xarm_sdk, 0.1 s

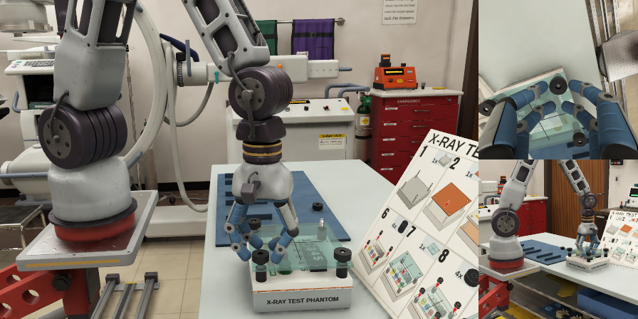R 607 -207 100, 0 -1 -100, -94 33 0, 31, tips 18 -23 147, 18 24 147, -18 12 143, -18 -12 143. Base. Camera 540 -774 405, 5 96 -26, 100 -6 -3
arm.set_servo_cartesian([606.7, -206.6, 100.3, -179.8, -0.3, -109.3])
arm.set_gripper_position(209)
arm.move_thumb(17.8, -23.1, 146.6)
arm.move_index(18.4, 23.9, 147.1)
arm.move_middle(-18.4, 12.4, 143.2)
arm.move_ring(-18.4, -11.9, 143.4)
base.move(0.0, 0.0, 0.0)

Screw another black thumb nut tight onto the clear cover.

arm.set_servo_cartesian([606.6, -206.7, 100.3, -179.8, -0.3, -109.2])
arm.set_gripper_position(259)
arm.move_thumb(17.8, -27.0, 146.6)
arm.move_index(18.4, 26.9, 147.1)
arm.move_middle(-18.4, 25.4, 146.2)
arm.move_ring(-18.4, -24.9, 146.4)
base.move(0.0, -0.2, 0.0)
